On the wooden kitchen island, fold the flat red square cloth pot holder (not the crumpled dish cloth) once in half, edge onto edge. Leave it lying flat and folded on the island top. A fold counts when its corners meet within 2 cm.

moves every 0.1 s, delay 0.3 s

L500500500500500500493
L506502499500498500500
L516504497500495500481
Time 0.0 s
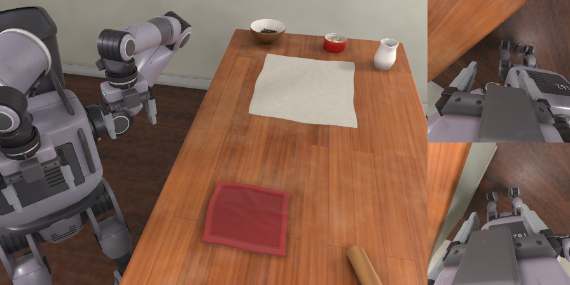C541 R416644374501600500416501446094e347604363 L451643429499600500416499446094e472610494

L530507494499492501500
L541510492498488501487
L547513491498486501500
L548514491498486501487
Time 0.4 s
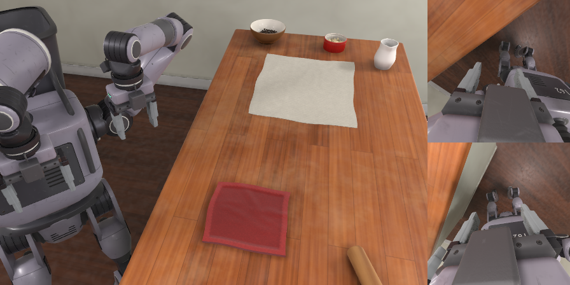C541 R416644374501600500416501446094e347604363 L458645427499600499419499441075e475612494

L547514491498486500500
L548515491498486500487
L548516491498486501500
L547517491498486501490
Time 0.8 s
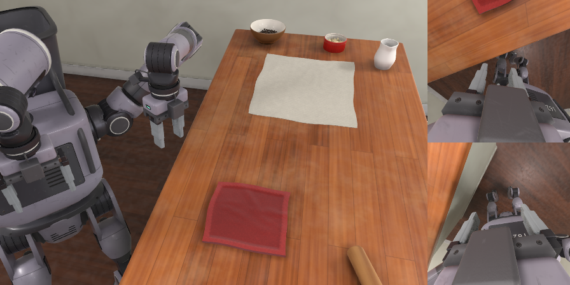C541 R416644374501600500416501446094e347604363 L478650424497600496434495425049e481619494

L547518490498486500500
L546519490498486500500
L545521491498486500500
L544523491498486500500
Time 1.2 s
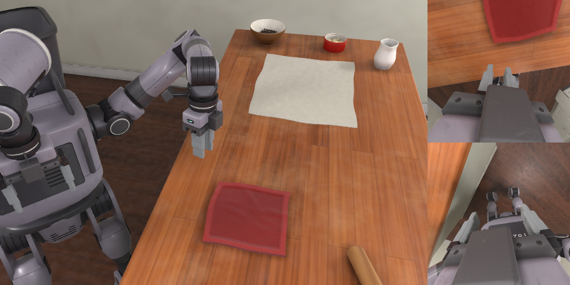C541 R416644374501600500416501446094e347604363 L499658420496600493451492413026e485623491

L540524492498487500500
L533523493498488500500
L524519494499491500500
L516514496499494500500
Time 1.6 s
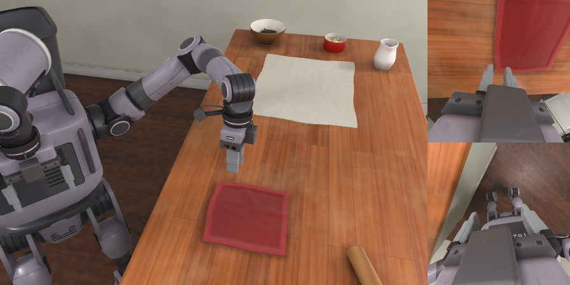C541 R416644374501600500416501446094e347604363 L518668416497599490470489405026e489626486

L509508498499497500500
hold
hold
hold
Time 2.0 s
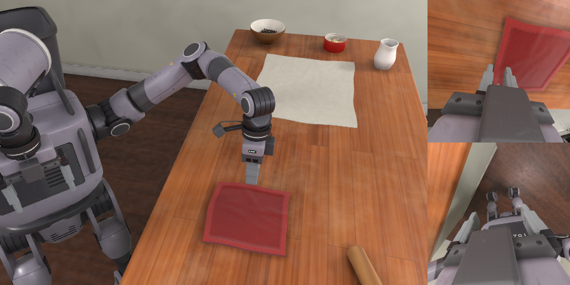C541 R416644374501600500416501446094e347604363 L525674415497599488480488403026e491627483

hold
L500502500
L500507501500499500500
L500513501
L500515501
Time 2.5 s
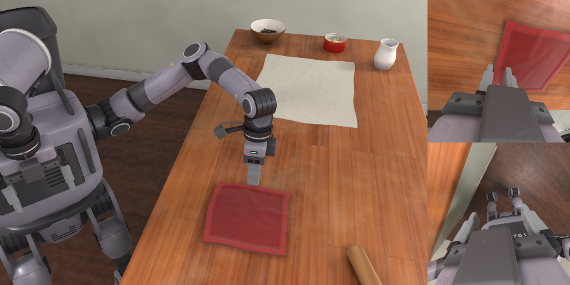C541 R416644374501600500416501446094e347604363 L526675415497599488480488403026e491627483

L500515501
L500512501
L500509500
L500506500
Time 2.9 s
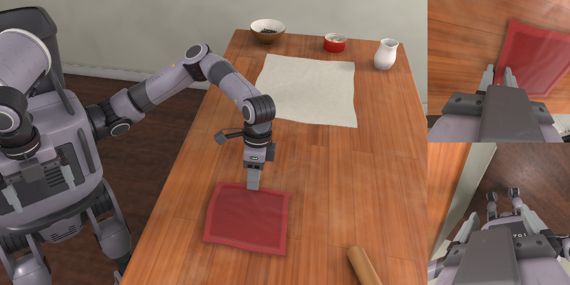C541 R416644374501600500416501446094e347604363 L526681415498599488481488403026e492630485

L500506500
hold
L500505500500500500474
L500504500
hold
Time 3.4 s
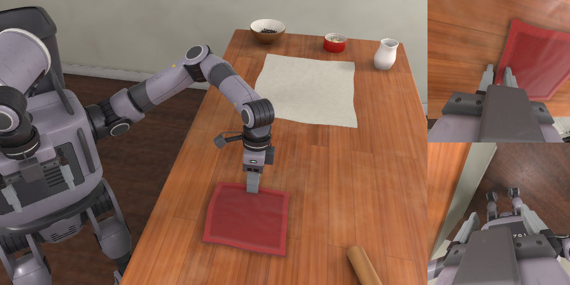C541 R416644375501600500416501446094e347604363 L526682415498599488481488403026e492630485

hold
L500503500
L501506501
hold
hold
